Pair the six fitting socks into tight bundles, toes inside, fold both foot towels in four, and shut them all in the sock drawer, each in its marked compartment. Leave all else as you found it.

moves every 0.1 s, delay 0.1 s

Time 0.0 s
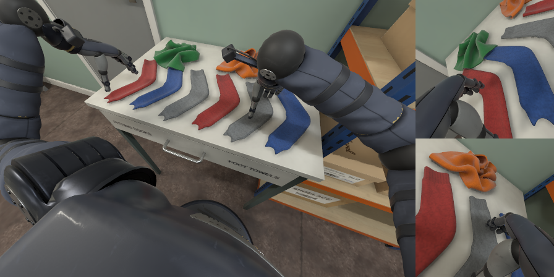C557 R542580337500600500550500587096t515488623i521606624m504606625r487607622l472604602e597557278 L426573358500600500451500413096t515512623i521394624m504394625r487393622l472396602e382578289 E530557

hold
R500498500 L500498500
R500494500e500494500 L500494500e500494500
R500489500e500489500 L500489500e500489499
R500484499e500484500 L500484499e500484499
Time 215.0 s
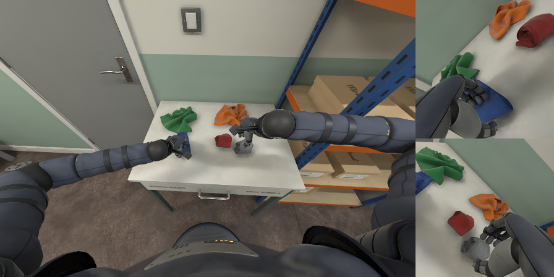C552 R537612336500600500486500599034t515522624i521572625m504571625r487572622l473574609e621560294 L469647344503599511476511403042t515482624i521425625m504424625r487424622l472422609e389586282 E495552

L500501500
hold
L500502500
hold
L500502500
hold
L500502500
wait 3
Lt500495500i500505500m500505500r500505500l500504500
L500502499499500501500
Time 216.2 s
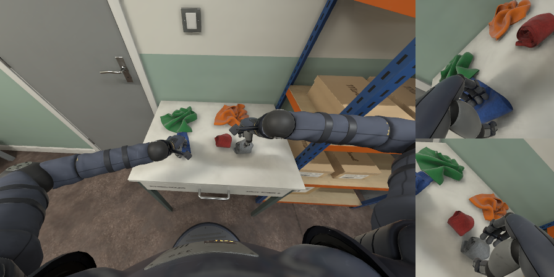C552 R537612336500600500486500599034t515522624i521572625m504571625r487572622l473574609e621560294 L469648345503599511476511403042t515481624i521425625m504425625r487424622l472423609e390586282 E495552

L499502498498500501500t500495500i500505500m500505500r500505500l500504500
L499502498t500496500i500505500m500504500r500505500l500504500
L499503498498500500500t500496500i500505500m500504500r500505500l500505500
L499503497t500496500i500505500m500504501r500505500l500505500
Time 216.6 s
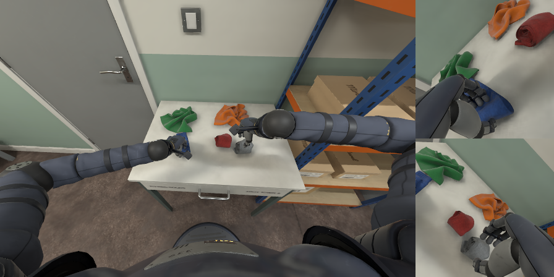C552 R537612336500600500486500599034t515522624i521572625m504571625r487572622l473574609e621560294 L469648344503600509476510403028t515475624i521432626m504431625r487432622l472429609e390586282 E495552

L499503497498500501500t500496500i500506500m500504501r500506500l500505500
Lt500496500i500506500m500504500r500506500l500506500
L499503498498500500500t500495500i500506500m500505500r500506500l500506500
L498504497497499500500t499495500i500507500m500505500r500506500l501506500
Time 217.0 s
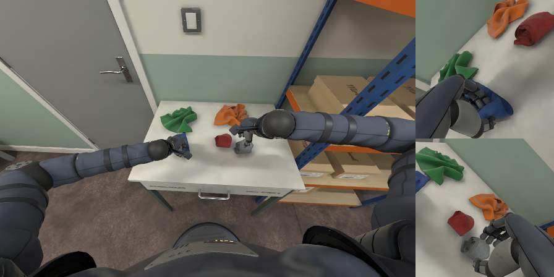C552 R537612336500600500486500599034t515522624i521572625m504571625r487572622l473574609e621560294 L469647343502600508476508403019t516471625i521437626m504436625r487438622l472437610e389585282 E495552

L498504497t499495500i500507500r500506499l501506500
L499504497498500501500t500494499i500508499m500504500r500507499l500506500
L499504497t500493500i500509499m500504501r500506500l500506500
L499504497498500500500i500509499m500504501r501506500l500506500
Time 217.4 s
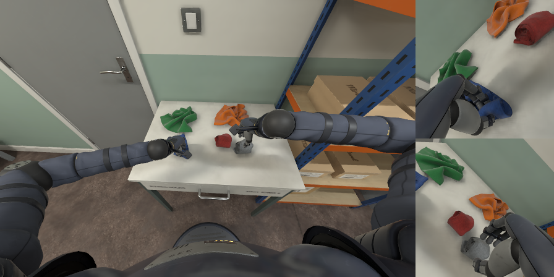C552 R537612336500600500486500599034t515522624i521572625m504571625r487572622l473574609e621560294 L469647343502600506476507403011t515468625i521442627m504441625r487444622l472444610e389585282 E495552

L499504497497500500500t500498499i500503498m500505500r501506500l500506500
L499504497i499502498m500506499r501507499
L499504497m500505500l500503499
Lm500505500
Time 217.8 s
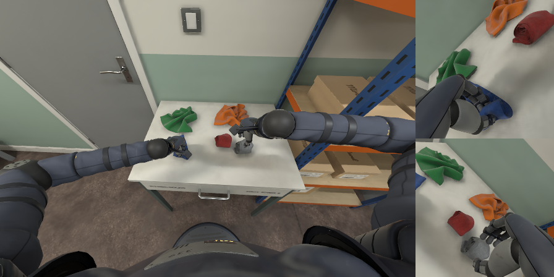C552 R537612336500600500486500599034t515522624i521572625m504571625r487572622l473574609e621560294 L469647342502600504476505403009t516469625i521444626m504446625r488451622l472450610e389585282 E495552

Lm500505500
Lt500491498i500503499m500502499r500500499l500499500
Lt501477492i500511496m501505497
Lt503465485i499517492m501508495
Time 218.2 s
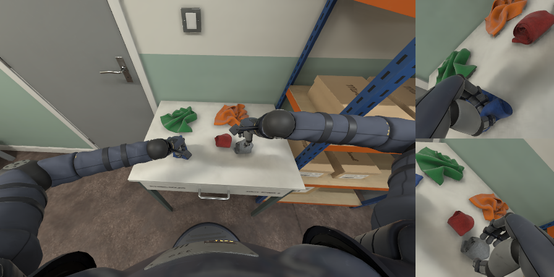C552 R537612336500600500486500599034t515522624i521572625m504571625r487572622l473574609e621560294 L469647342502600504476505403007t516468625i521445626m504448625r488452621l472451609e389585282 E495552

L499503499t504462482i498520491m501510495r500501500
L499503499
hold
Lt503463482i496520491m500511495r500502500l500501500
hold
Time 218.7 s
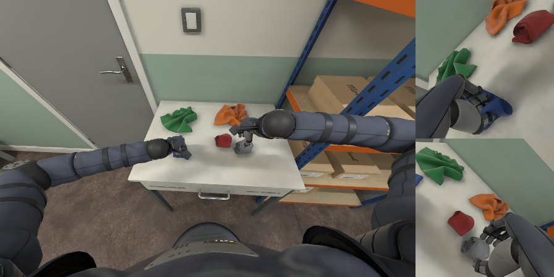C552 R537612336500600500486500599034t515522624i521572625m504571625r487572622l473574609e621560294 L469647342502600504476504403003t517465625i523446626m504448625r487452622l472451609e389585282 E495552

L500501500497499501500t503462481
L500497501494497502500i496522490m502511495
L500493503492496502500
L500491505491496502500
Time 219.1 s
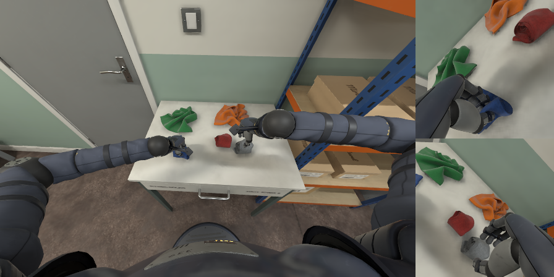C552 R538612336500600500486500599034t515522624i521572625m504571625r487572622l473574609e621560294 L469646342500600497480497402002t517464625i523445626m504449626r487453622l472451609e391583285 E495552

L499490506491496502500t503462481m501512494
L500490507490495502500
L500490508490495502500
L500491509490495502500
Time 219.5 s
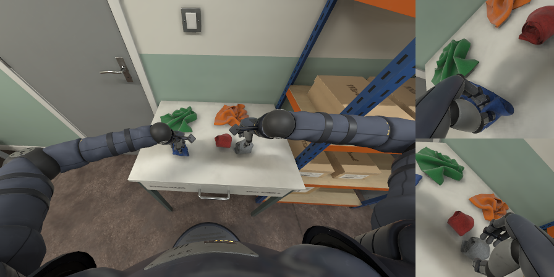C552 R538612336500600500486500599034t515522624i521572625m504571625r487572622l473574609e621560294 L468642344498598482487482403002t518465625i523446626m508449626r487453622l472451609e395579290 E495552

L499491512489494502500
L499492514489494501500
L499493516489494501500
L498495517489494501500
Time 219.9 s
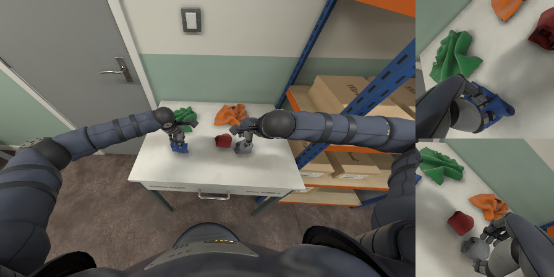C552 R537612336500600500486500599034t515522624i521572625m504571625r487572622l473574609e621560294 L468638349498594466496466406002t518465625i523446626m508449626r487453622l472451609e401577296 E495552

L498499517489494501500
L498502517489493500500
L498503516490493500500
L498505515490494500500
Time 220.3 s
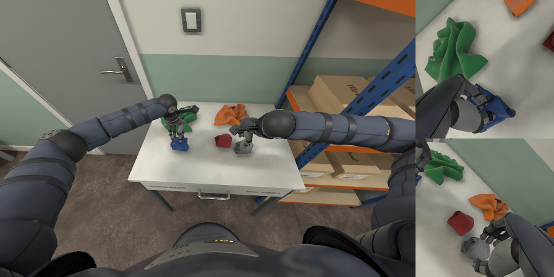C552 R537612336500600500486500599034t515522624i521572625m504571625r487572622l473574609e621560294 L467638356502587450505450413002t518465625i523446626m508450626r487453622l472451609e410576301 E495552

L499506512491494499500e520498510
L499507510492494499500
L498509509493494500500
L498511507493494499500
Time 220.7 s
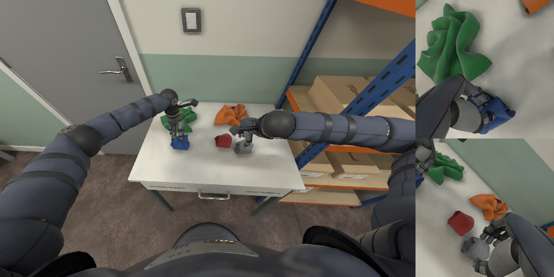C552 R537613336500600500486500599034t515522624i521572625m504571625r487572622l473574609e621560294 L467641360508579440512439421002t518465625i523446626m508450626r487453622l472451609e418576305 E495552

L499512506494494499500
L499512504495495500500
L499508502496497500500
hold
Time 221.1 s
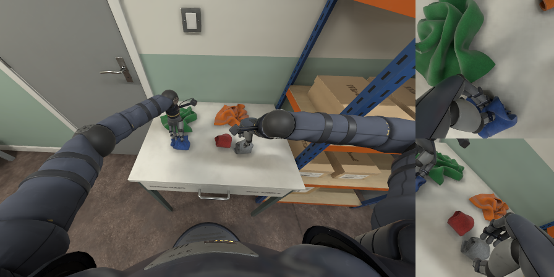C552 R537613336500600500486500599034t515522624i521572625m504571625r487572622l473574609e621560294 L466645362514574434516433428002t518465625i523446626m508450626r487453622l472451609e425578307 E495552

hold
hold
hold
hold
L501497499t502462482m497511494r500499500l500499500
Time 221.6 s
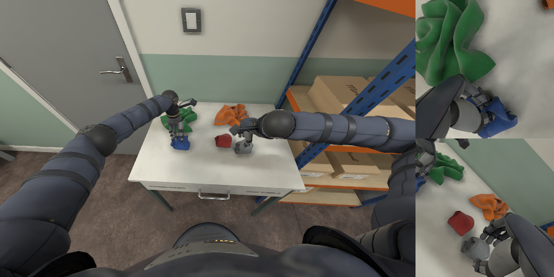C552 R537613336500600500486500599034t515522624i521572625m504571625r487572622l473574609e621560294 L466646362514574434516433428002t518465625i523446626m508450626r487453622l472451609e425578307 E495552

L502493497501499499500t500474489i498512495m496504497r499493501l498494501
L501491497t498498497i499494499m497490499r499479502l498483502
L500491499502500500500t497515500i499481500m498478501r499478500l500478501
L499491503503500500500t498518500i498481499m499482499r501485499l502483500
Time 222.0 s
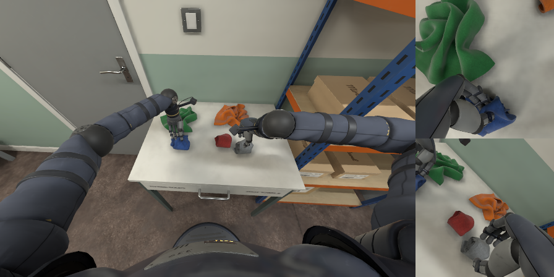C552 R538613336500600500486500599034t515522624i521572625m504571625r487572622l473574609e621560294 L467642361514575436516434427014t516467624i522438626m505439626r486435623l470435611e422577306 E495552

L499490506504500501500t499517500i498484499m499485499r501492498
L499490508505500501500t500506500i499495500m499494500r501494499l501494499
L498490507506500501500t500501500m500498500
L498490504508500502500t500498500
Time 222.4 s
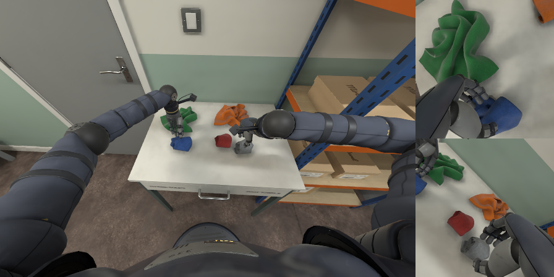C552 R537613336500600500486500599034t515522624i521572625m504571625r487572622l473574609e621560294 L466638364513580441517440422042t515482624i521425625m504425625r488426621l472424610e420575306 E495552

L500489500510500502500i500501500
L500488497511500502500
L501488496512500503500e481492494
L502489494513500503500
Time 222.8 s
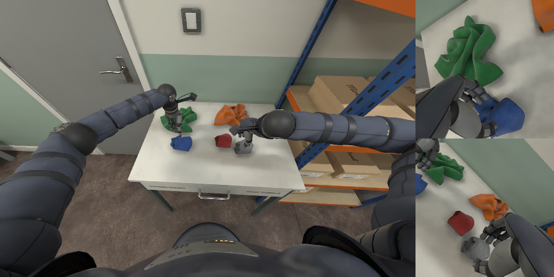C552 R538613336500600500486500599034t515522624i521572625m504571625r487572622l473574609e621560294 L466633364510589456519455413040t515480624i521425626m504426625r488425621l472423609e412573304 E495552

L502489493512500502500
L501490492511500502500
L501490492510500502500
L502491491509500502500
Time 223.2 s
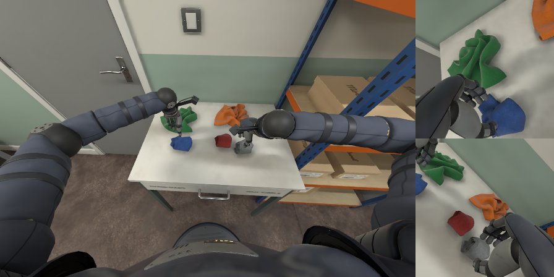C552 R538613336500600500486500599034t515522624i521572625m504571625r487572622l473574609e621560294 L467629362507596472521472406040t515480624i521425626m504426625r488425621l472423609e405571301 E495552

L502493491508500502500
L501496494505500501500
hold
hold
